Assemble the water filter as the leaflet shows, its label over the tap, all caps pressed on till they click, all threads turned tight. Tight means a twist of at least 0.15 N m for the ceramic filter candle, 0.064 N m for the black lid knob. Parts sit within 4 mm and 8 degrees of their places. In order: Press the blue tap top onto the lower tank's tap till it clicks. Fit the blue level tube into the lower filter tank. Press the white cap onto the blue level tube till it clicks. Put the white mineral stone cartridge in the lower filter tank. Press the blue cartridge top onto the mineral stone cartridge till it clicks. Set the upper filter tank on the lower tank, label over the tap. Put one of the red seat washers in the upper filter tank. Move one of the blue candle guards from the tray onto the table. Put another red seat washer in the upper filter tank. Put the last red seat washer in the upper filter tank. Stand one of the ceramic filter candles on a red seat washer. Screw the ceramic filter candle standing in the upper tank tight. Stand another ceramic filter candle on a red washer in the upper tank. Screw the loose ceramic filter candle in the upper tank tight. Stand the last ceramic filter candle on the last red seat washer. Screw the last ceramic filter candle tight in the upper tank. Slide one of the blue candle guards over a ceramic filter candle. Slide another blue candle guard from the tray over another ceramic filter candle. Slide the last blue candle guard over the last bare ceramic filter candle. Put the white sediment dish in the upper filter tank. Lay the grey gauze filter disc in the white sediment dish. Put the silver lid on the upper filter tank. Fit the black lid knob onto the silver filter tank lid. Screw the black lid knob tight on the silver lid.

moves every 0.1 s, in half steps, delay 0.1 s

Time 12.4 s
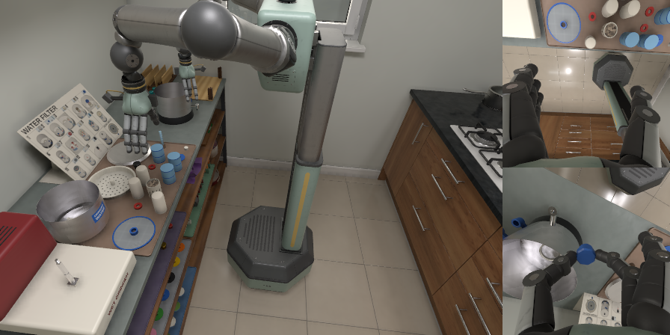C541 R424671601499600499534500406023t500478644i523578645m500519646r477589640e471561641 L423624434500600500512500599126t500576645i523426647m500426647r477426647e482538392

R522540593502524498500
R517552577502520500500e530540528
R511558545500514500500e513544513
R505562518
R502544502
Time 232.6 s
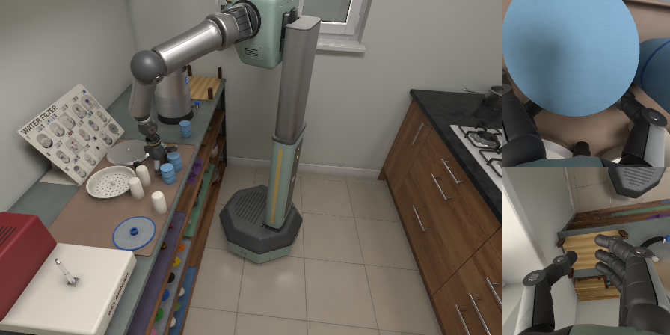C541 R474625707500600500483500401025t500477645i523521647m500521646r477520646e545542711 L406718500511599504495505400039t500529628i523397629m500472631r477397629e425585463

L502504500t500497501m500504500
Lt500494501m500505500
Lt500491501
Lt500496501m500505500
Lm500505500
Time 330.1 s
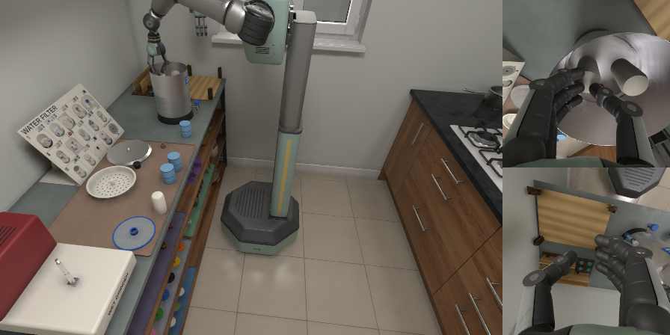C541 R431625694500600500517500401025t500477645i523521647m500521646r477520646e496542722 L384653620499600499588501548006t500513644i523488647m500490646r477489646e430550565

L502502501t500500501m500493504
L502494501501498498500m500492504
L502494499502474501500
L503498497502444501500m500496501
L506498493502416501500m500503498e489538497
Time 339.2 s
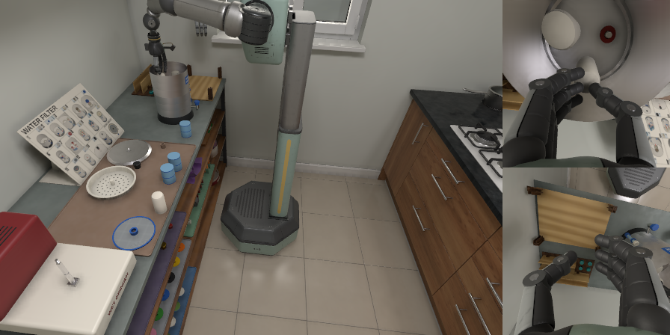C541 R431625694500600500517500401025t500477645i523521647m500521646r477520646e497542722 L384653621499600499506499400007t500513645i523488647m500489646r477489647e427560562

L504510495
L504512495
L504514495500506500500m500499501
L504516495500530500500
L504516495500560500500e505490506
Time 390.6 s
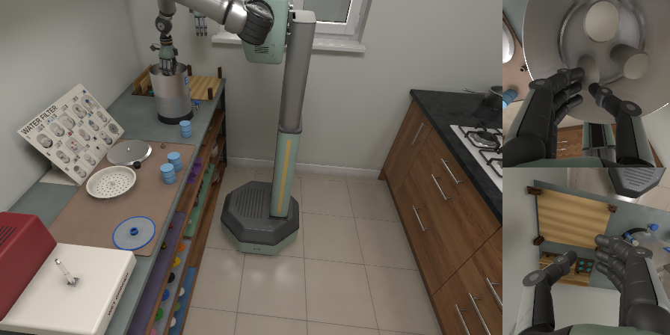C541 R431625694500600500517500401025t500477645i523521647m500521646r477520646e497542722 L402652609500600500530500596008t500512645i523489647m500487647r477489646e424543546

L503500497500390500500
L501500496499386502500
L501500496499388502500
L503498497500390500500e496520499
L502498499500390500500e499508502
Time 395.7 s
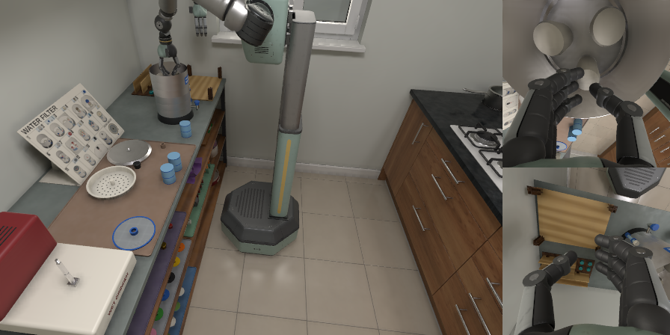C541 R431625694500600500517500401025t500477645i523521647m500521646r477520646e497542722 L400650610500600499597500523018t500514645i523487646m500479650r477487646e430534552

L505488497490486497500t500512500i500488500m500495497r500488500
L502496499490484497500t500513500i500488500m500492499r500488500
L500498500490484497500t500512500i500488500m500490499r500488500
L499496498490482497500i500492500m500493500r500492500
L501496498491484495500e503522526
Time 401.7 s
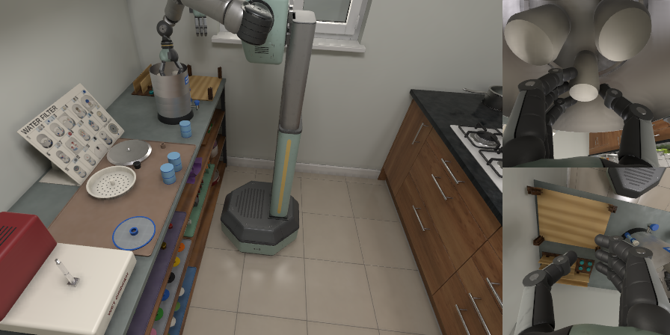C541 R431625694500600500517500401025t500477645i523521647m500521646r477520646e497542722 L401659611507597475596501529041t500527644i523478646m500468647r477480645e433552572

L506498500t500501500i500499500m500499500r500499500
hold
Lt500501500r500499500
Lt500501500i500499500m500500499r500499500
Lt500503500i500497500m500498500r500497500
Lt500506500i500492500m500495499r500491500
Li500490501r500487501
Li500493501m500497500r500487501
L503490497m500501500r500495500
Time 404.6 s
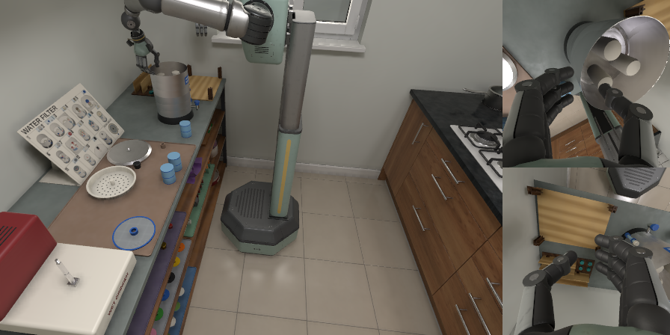C541 R431625694500600500517500401025t500477645i523521647m500521646r477520646e497542722 L382641600515596524552471580036t500528645i523474646m500474646r477474646e420550526

L503524497
R502498499 L503544497
L501560498
L501572496
L501576496
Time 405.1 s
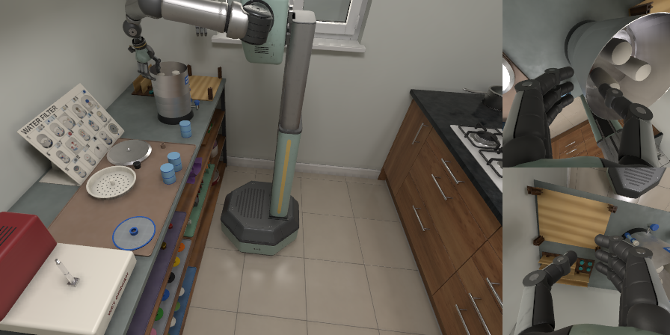C541 R431625694500600500517500401025t500477645i523521647m500521646r477520646e497542722 L382650600516596524552471580036t500528645i523474646m500474646r477474646e419556527

L503564497
L501548496
L503528497
L502516499
hold
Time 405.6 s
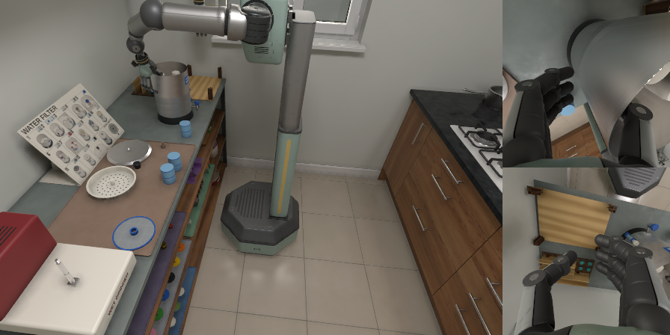C541 R431625694500600500517500401025t500477645i523521647m500521646r477520646e497542722 L382666599516596524552471580036t500528645i523474646m500474646r477474646e418565529

L503500497
Lt500497499i500502500m500501500r500501500
Lt500494499i500505500m500504500r500505500
hold
Lt500495500i500505500m500504500r500505500
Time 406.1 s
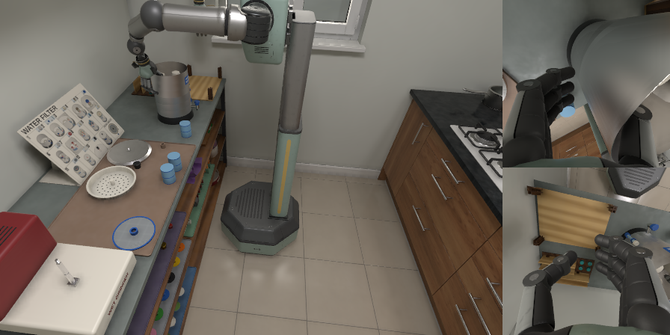C541 R431625694500600500517500401025t500477645i523521647m500521646r477520646e497542722 L382667600515596524552471580032t500525645i523477646m500476646r477476646e418566529

Lt500496500i500505500m500504500r500505500
Lt500496500i500505500m500504500r500505500
Lt500496500i500505500m500504500r500505500
Lt500496500i500505500m500504500r500505500
Lt500496500i500505500m500504500r500505500
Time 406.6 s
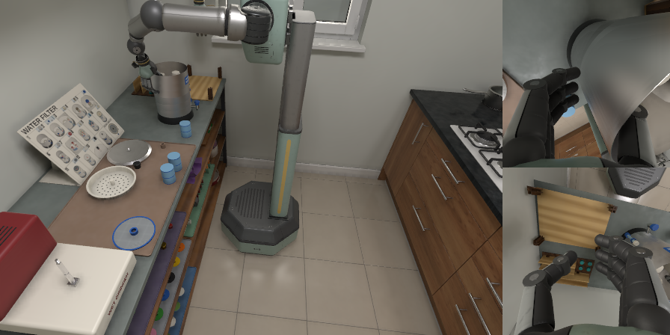C541 R431625694500600500517500401025t500477645i523521647m500521646r477520646e497542722 L382667600515596524552471580020t500519645i523484647m500481646r477483646e418566529

Lt500496500i500505500m500504500r500505500
Lt500496500i500505500m500504500r500505500
Lt500496500i500505500m500504500r500505500
Lt500496500i500505500m500504500r500505500
Lt500496500i500505500m500504500r500505500
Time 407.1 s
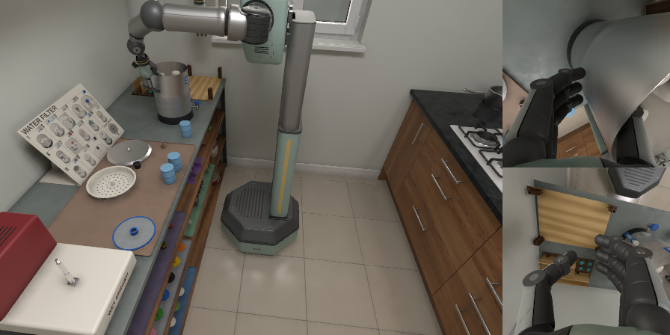C541 R431625694500600500517500401025t500477645i523521647m500521646r477520646e497542722 L382667599515596524552471580009t500514645i523491647m500487646r477490647e418566529

Lt500496500i500505500m500504500r500505500
Lt500501500m500504500
Lt500501500m500504500
Li500501500m500504500
Lt500499500m500499500
Lt500487495i500507497m500505498r500507497
Lt500476487i500513494m500511495r500513494
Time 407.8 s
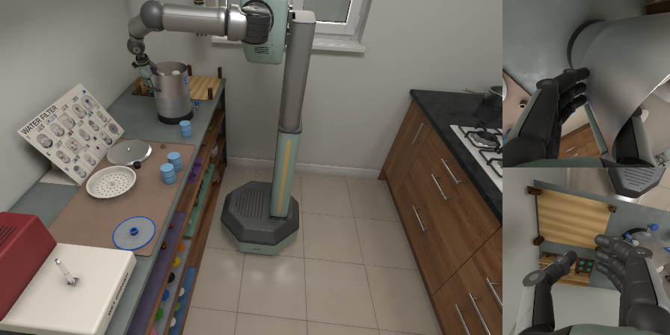C541 R431625694500600500517500401025t500477645i523521647m500521646r477520646e497542722 L382667599515596524552471580003t500513645i523495647m500492647r477495647e418566529

Lt500469481i500517491m500516492r500517491
Lt500471481i500517491
L503498497500500500500i500517491m500515492r500517491
hold
hold
hold
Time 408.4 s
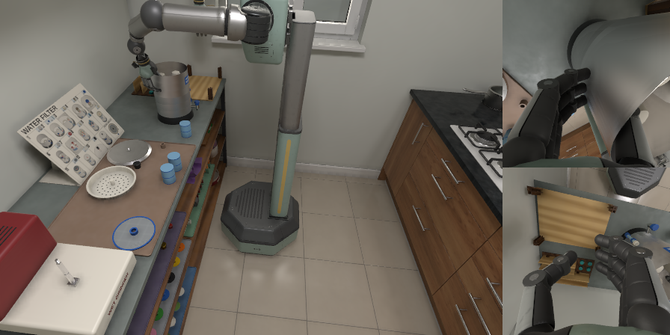C541 R431625694500600500517500401025t500477645i523521647m500521646r477520646e497542722 L382667600515596524552472580000t500509644i523497646m500494645r477497646e418566530

L504496495500498500500
L506496493500494500500
L506496493502494499500
L506498493502496499500
L506498495502496501500
hold
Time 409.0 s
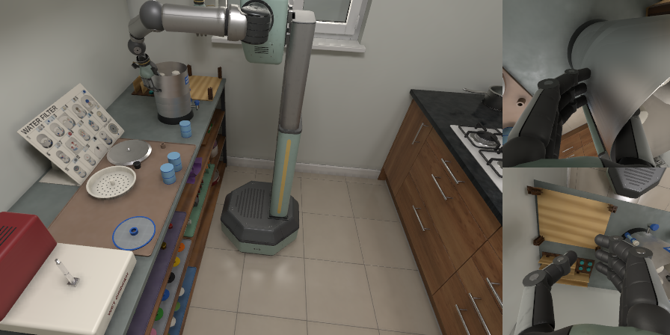C541 R431625694500600500517500401025t500477645i523521647m500521646r477520646e497542722 L383667599514596524549472582000t500509644i523498646m500494645r477497646e418566528

L505496497
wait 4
L504496499
hold
hold
L503496503
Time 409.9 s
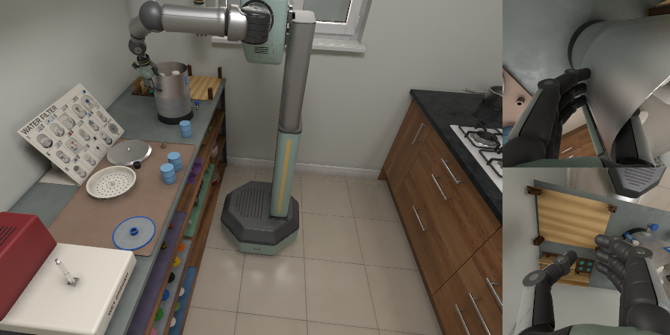C541 R431625694500600500517500401025t500477645i523521647m500521646r477520646e497542722 L383667599514596524549472583000t500509644i523498646m500494645r477497646e418566527

L503494505501498498500
hold
L502496501502496501500
hold
hold
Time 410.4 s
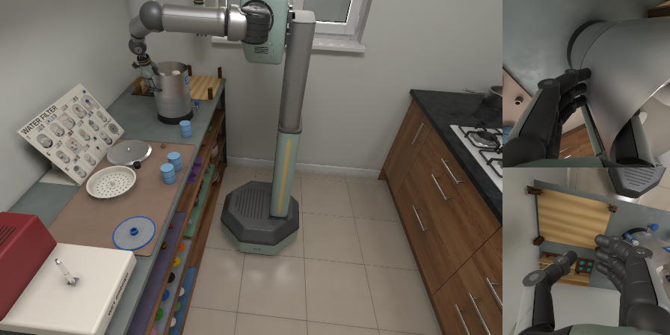C541 R431625694500600500517500401025t500477645i523521647m500521646r477520646e497542722 L383667600514596524547472584000t500509644i523498646m500494645r477497646e418566528

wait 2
L501496496502498501500
L499496496
L499496496502496501500
hold
L502496494502496501500
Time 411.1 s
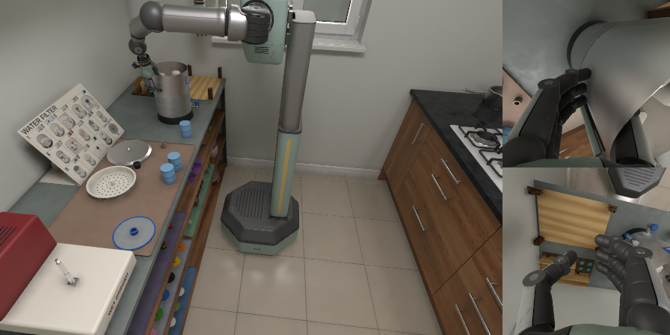C541 R431625694500600500517500401025t500477645i523521647m500521646r477520646e497542722 L383667600513596525546472584000t500509644i523498646m500494645r477496646e418566527

hold
Li500514492m500514493r500519490
L501496496500498500500
hold
hold
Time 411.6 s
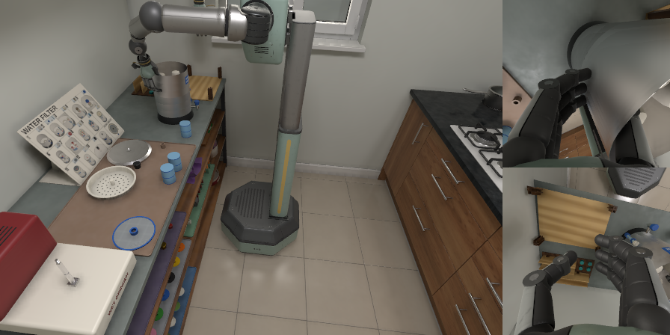C541 R431625694500600500517500401025t500477645i523521647m500521646r477520646e497542722 L383667599513596524545472585000t500509644i523498646m500494645r477496646e418566527

Lt500485493i500507497m500507497r500510496
Lt500501500i500500501m500501500r500501500
Li500499500m500499500r500499500
L503496497
Lt500499499i500499499m500499499r500499499
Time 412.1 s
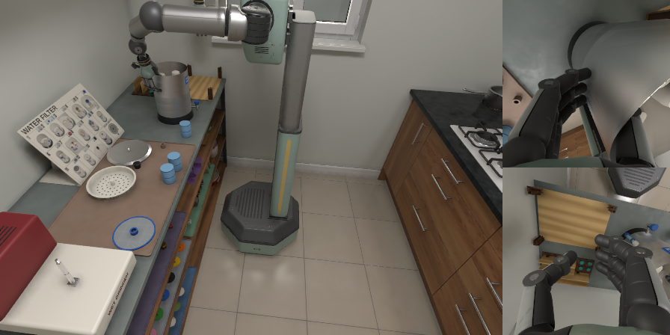C541 R431625694500600500517500401025t500477645i523521647m500521646r477520646e497542722 L383667599513596525545472585002t500512645i523497646m500493646r477495647e418566527

Lt500500499i500498500m500498500r500499500
Lt500504499i500495500m500495500r500495500
Lt500509500i500487501m500491501r500487500
Lt500514500i500484501m500488501r500486500
Lt500511501i500486501m500489501r500488500
Lt500506500i500491500
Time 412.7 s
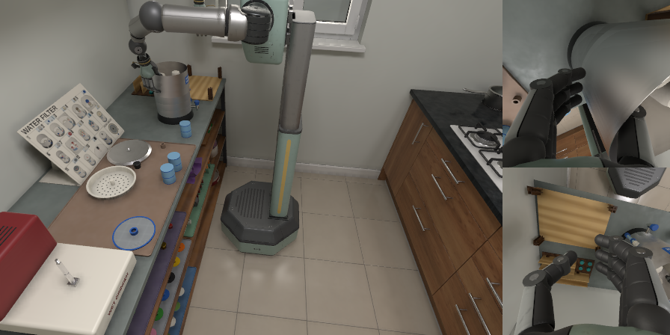C541 R431625694500600500517500401025t500477645i523521647m500521646r477520646e497542722 L383667599513596525544472585016t500519644i523487647m500485646r477485646e418566526

Lt500501500
L502492499t500499500
L502480499r500499500
L503458497
L503432497
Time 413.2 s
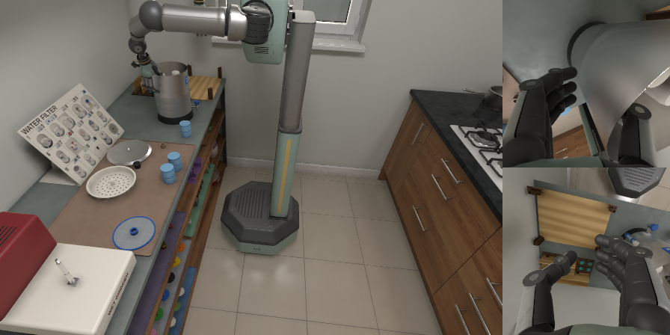C541 R431625694500600500517500401025t500477645i523521647m500521646r477520646e497542722 L383665599513596525544472585029t500524645i523478647m500478647r477478647e418565526

L503418497
L503412497
L505428497
L502450499
L501472498
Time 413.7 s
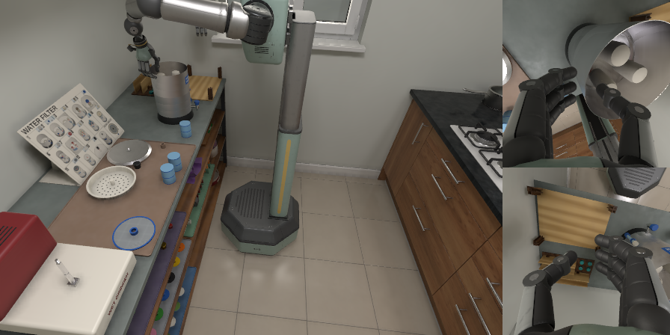C541 R431625694500600500517500401025t500477645i523521647m500521646r477520646e497542722 L383645599513596525544472585028t500524645i523478647m500478647r477478647e419553523

hold
L503498497
hold
L503498497
hold
hold
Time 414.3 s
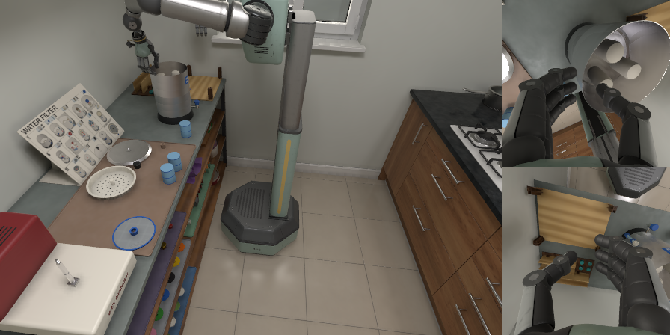C541 R431625694500600500517500401025t500477645i523521647m500521646r477520646e497542722 L383641599513596525544472585028t500524645i523478647m500478647r477478647e420551523

L501500496
hold
hold
hold
L510490474500494500500
L518486447496488499500t500502500i500498500m500498500r500498500
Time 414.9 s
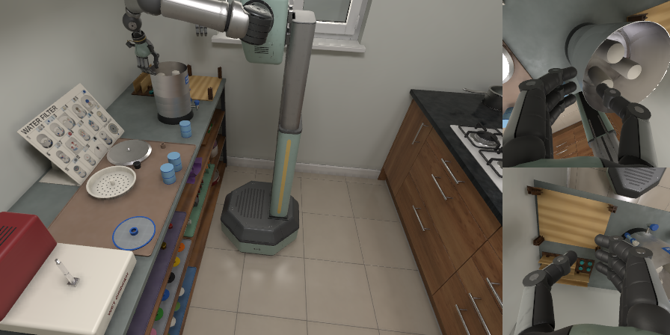C541 R431625694500600500517500401025t500477645i523521647m500521646r477520646e497542722 L383642599513596525544472585028t500524645i523478647m500478647r477478647e420551523

L525508418494484498500t500505500i500494500m500494500r500495500
L532536395492478498500t500509500i500491500m500491500r500491500
L535550383490476497500t500511500i500489500m500489500r500489500
L535552385490476497500t500512500i500489500m500489500r500488500
L535552385491476495500t500512500i500488500m500488500r500488500
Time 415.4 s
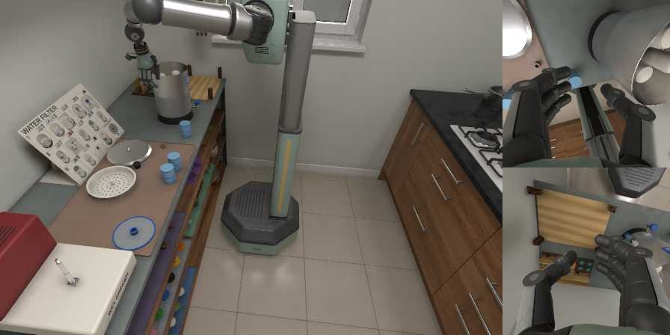C541 R431625693500600500517500401025t500477645i523521647m500521646r477520646e497542722 L390648573510597520526478594046t500532645i523469647m500469647r477469647e422553502

L534550387491476495500t500510500
L535550385491476495500t500506500
L534550387491476495500
L534552387492476493500
L534552385492476493500
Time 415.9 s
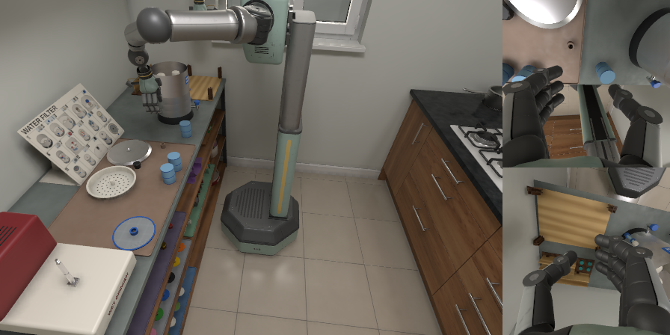C541 R431625694500600500517500401025t500477645i523521647m500521646r477520646e497542722 L398663542511598515503485599066t500542645i523459647m500459647r477459647e431560479

L531550388492476493500
L533550389492476493500
L531550388493476494500
L534550387493476494500e545520455
L534550387493476494500e540512464
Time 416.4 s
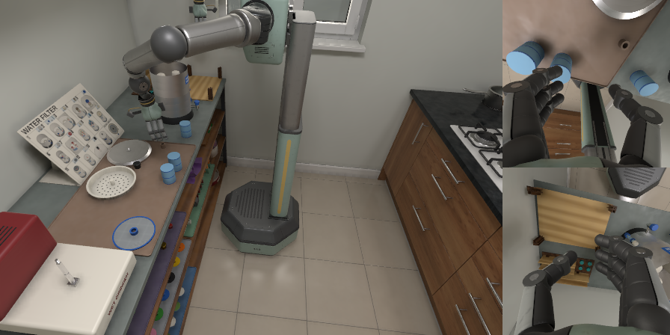C541 R431625694500600500517500401025t500477645i523521647m500521646r477520646e497542722 L407677511514598511479492597066t500542645i523459647m500459647r477459647e444568462

L533550389493476494500e538524465
L527544402493480494500e533532474
L526538414495482494500
L518524441497486495500
L513514464497492497500
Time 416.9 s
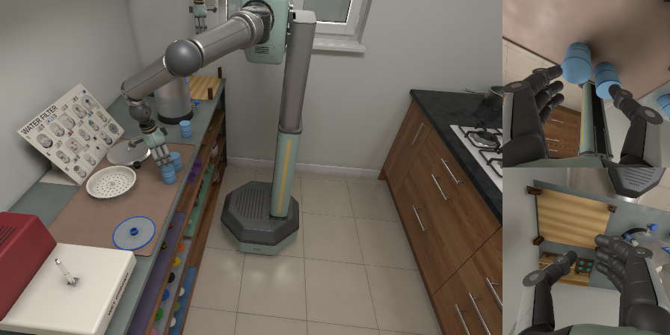C541 R431625693500600500517500401025t500477645i523521647m500521646r477520646e497542722 L414690484518598509460499592066t500542645i523459647m500459647r477459647e455573453

L505506485
hold
hold
hold
hold
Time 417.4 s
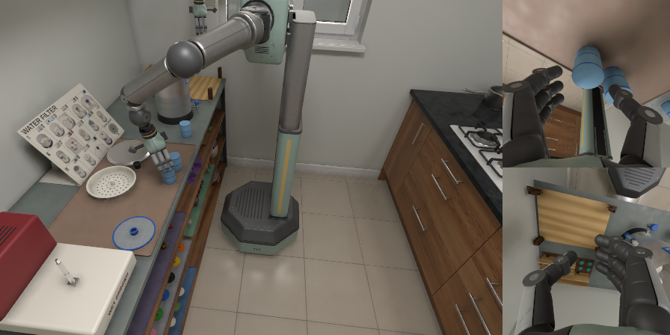C541 R431625693500600500517500401025t500477645i523521647m500521646r477520646e497542722 L415691481519598509458500591066t500542645i523459647m500459647r477459647e456574453

hold
L501498502
hold
L503498503
hold
L502498501
hold
L502510501e499514502
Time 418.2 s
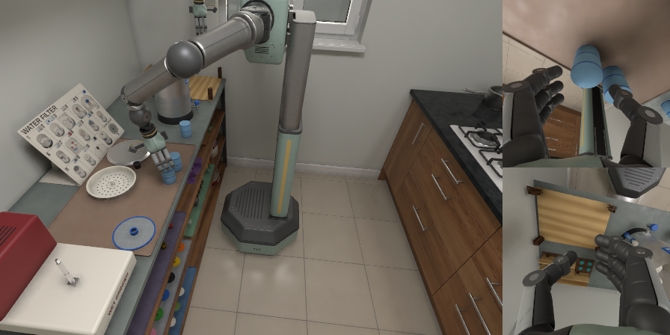C541 R431625693500600500517500401025t500477645i523521647m500521646r477520646e497542722 L415691481519598509458500591066t500542645i523459647m500459647r477459647e456574453

L504528501e492522506
L504540499e484522512
L502540501
L502534501
L502522501
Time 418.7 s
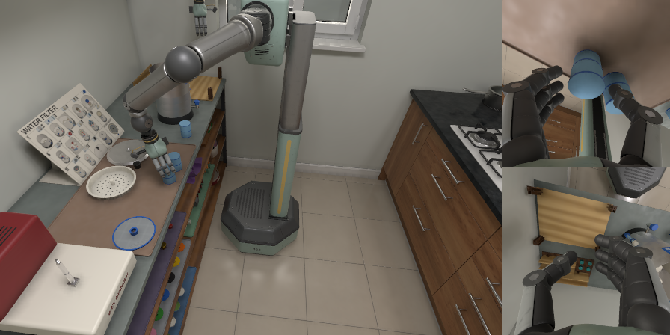C541 R431624693500600500517500401025t500477645i523521647m500521646r477520646e497543722 L415699481519598509458500591066t500542645i523459647m500459647r477459647e454579454

L504510499
hold
hold
hold
Lt500496500i500503500m500503500r500503500
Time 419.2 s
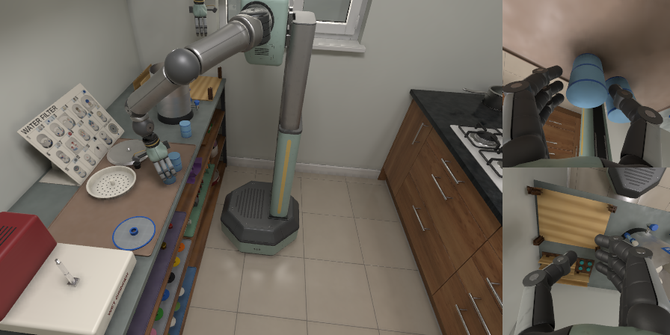C541 R431625693500600500517500401025t500477645i523521647m500521646r477520646e497543722 L416702481519598509458500591066t500542645i523459647m500459647r477459647e453580455

Lt500493500i500507500m500507500r500507500
Lt500490500i500510500m500510500r500510500
Lt500497500i500502500m500501500r500502500
L502498501t500486497i500507499m500507499r500507499
Lt500474492i500513497m500513497r500513497
Lt500466488i500518496m500519496r500518496
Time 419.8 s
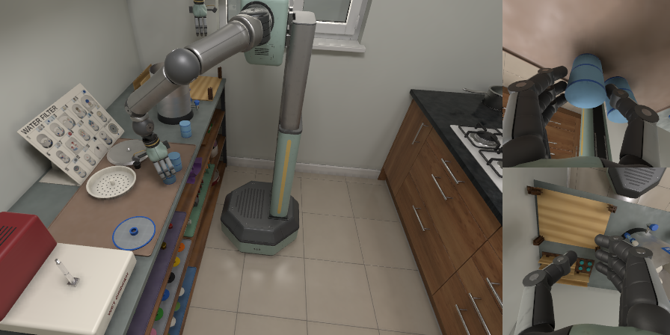C541 R431625693500600500517500401025t500477645i523521647m500521646r477520646e497543722 L415702481519598509458500591053t500535645i523466647m500465647r477466647e453580455

Lt500471489m500522495
Lt500472490i500513497m500526494r500515497
Lt500475492i500511498m500525495r500514497
Lt500477493i500510498m500523495r500512498
Lt500479494i500508499m500522496r500511498
Lt500480494i500506499m500520496r500509498
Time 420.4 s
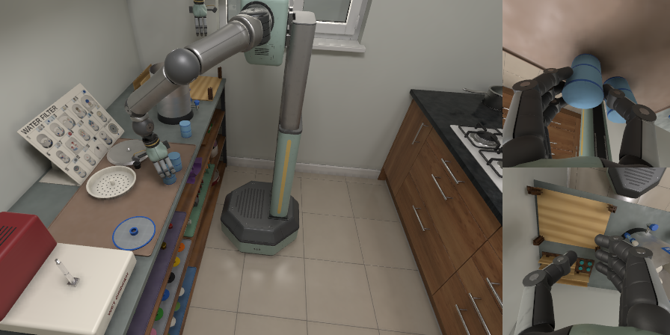C541 R431625693500600500517500401025t500477645i523521647m500521646r477520646e497543722 L415702481519598509458500591048t500530644i523473646m500464647r477472646e453580455

L502490501t500482495i500505499m500519496r500508498
L502478501t500483496i500504499m500518497r500507499
L502452501t500484496m500517497r500506499
L502420499t500485496i500503499
L502400507m500516497
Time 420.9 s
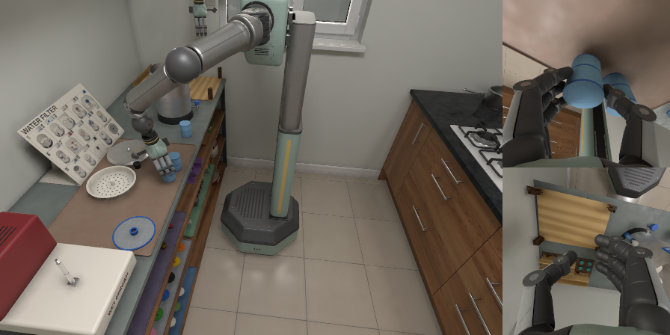C541 R431625693500600500517500401025t500477645i523521647m500521646r477520646e497543722 L415697481519598509458500591049t500531644i523473646m500464647r477472646e455578454

L501392523501498498500t500485496r500505499
L499396546501496498500t500486497
L493408571500492500500e487468509
L491422593500492500500e469468520
Re497494495 L491428606501490498500e452460534
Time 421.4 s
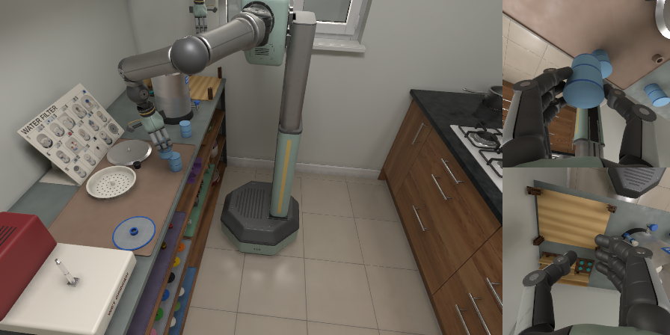C541 R431624693500600500517500401025t500477645i523521647m500521646r477520646e497543722 L414670491518598510455499589049t500531645i523473646m500464647r477472646e460569450

L493432608499490498500e446458542
L491430612500490500500e446448548
L494434611500490500500e446450555
L493432608501490498500e448444562
L492432608502488499500e453446565
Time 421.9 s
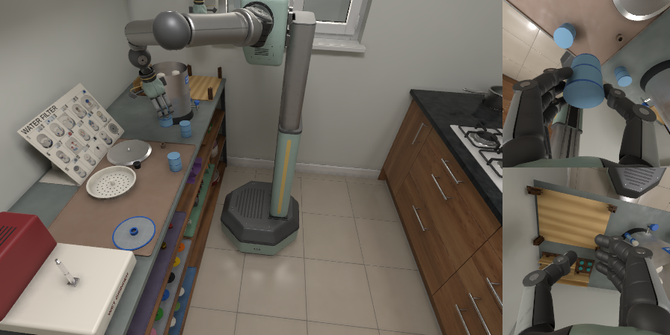C541 R431625693500600500517500401025t500477645i523521647m500521646r477520646e497542722 L412651521517598510447500585049t500531645i523473646m500465647r477472646e447556461

L491432608502488501500e456454568
L492432610502490501500e459454573
L492432610500490500500e463446581
L490436610500490500500e466452586
L491444608502490501500e470466585
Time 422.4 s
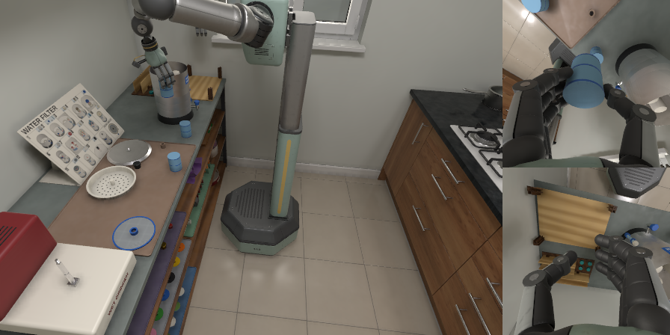C541 R431625694500600501517501401025t500477645i523521647m500521646r477520646e497542722 L409632552516598512438500579049t500531645i523473646m500465647r477472646e435542481

L492456608502490501500
L491468606502490501500
L491484606502490501500
L492498608502488501500
L493512607500488500500
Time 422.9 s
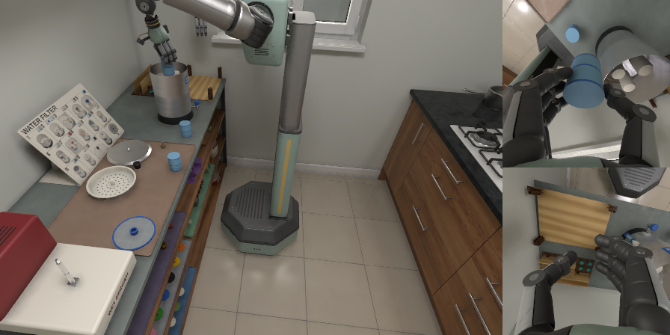C541 R431625694500600500517500401025t500477645i523521647m500521646r477520646e497542722 L406622583515598514431500572049t500531645i523473646m500465647r477472646e427536505

L491526606500490500500
L491536608501490502500
L491542608501490502500e495528607
L493542600502490501500
L495538586501490502500
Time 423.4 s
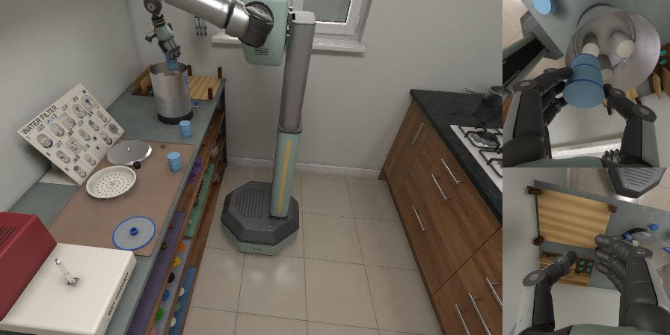C541 R431625694500600500517500401025t500477645i523521647m500521646r477520646e497542722 L403630614514598515424501565049t500531645i523473646m500465647r477472646e423542535

L496532568501492502500
L496518543
L499508518502498501500
L501502502
hold
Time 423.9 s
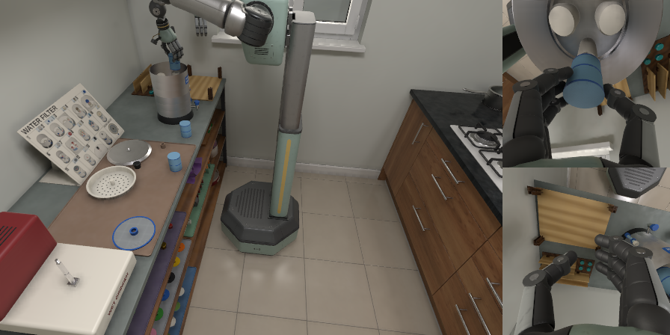C541 R431625694500600500517500401025t500477645i523521647m500521646r477520646e497542722 L401637631513598516420501560049t500531645i523473646m500465647r477472646e425548551

hold
hold
hold
hold
L504498495
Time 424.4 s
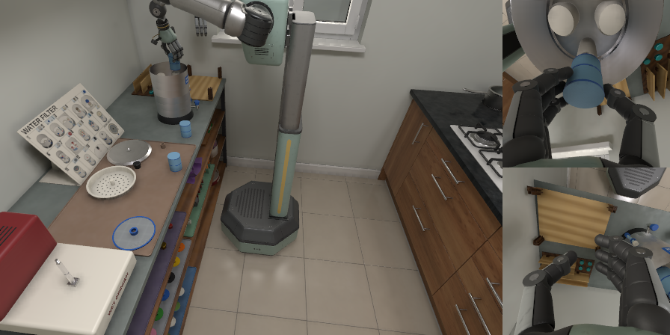C541 R431625694500600500517500401025t500477645i523521647m500521646r477520646e497542722 L402638631513598517420500560049t500531645i523473646m500465647r477472646e425548551

hold
hold
hold
hold
L498510499498500499500
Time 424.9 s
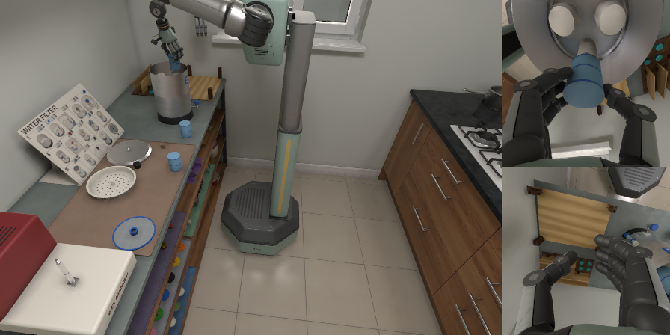C541 R431625694500600500517500401025t500477645i523521647m500521646r477520646e497542722 L402637630513598517420500560049t500531645i523473646m500465647r477472646e425548551

L496522501494500498500
L498528499
L501528498
L501538496
L501548496
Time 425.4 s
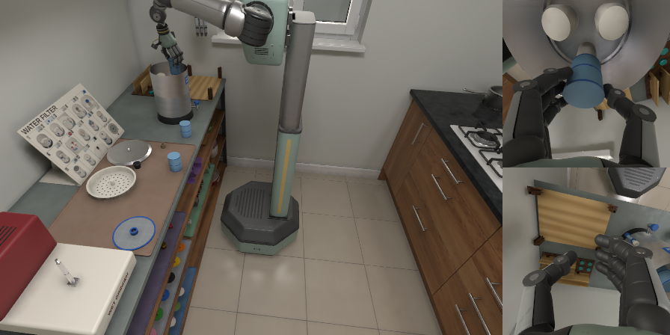C541 R431625694500600500517500401025t500477645i523521647m500521646r477520646e497542722 L401645631514598514420502560049t500531645i523473646m500465647r477472646e425552555

L503554497
L503552497
L502540499
L503528497
L503516497
